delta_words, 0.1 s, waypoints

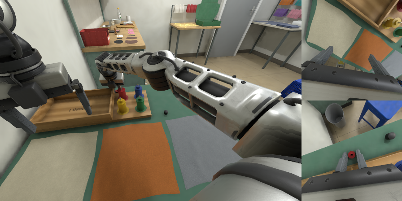R -195 394 525, -2 95 31, 100 0 6, 27. L -216 215 175, 0 100 0, 88 0 47, 110. Base. Head -28 42. Camera 410, 0 67 74, 100 0 0

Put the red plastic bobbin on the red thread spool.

R right 0 close 27 L left 1 cw 1 B500500500 E501501
